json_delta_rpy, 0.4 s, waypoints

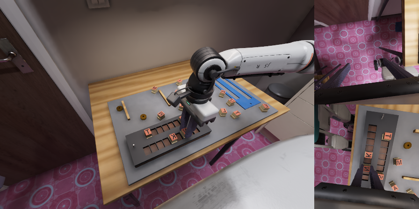R 318 -231 59, -3 4 -100, 100 -1 -3, 23. L 350 330 140, 0 0 -100, 0 -100 0, 128. Base. Head -25 47. Camera 142 -34 461, 62 -29 -73, -42 -91 0

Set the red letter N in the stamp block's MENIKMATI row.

{"right": {"position": {"x": -0.1, "y": 1.6, "z": -4.0}, "rotation": {"roll": -2.0, "pitch": -1.8, "yaw": 0.0}, "grip": 0.00}, "left": {"position": {"x": 0.4, "y": -0.2, "z": 0.0}}, "base": {"forward": 0.0, "left": -0.1, "turn_left": 0.0}, "head": {"pan": 0.2, "tilt": 0.0}}
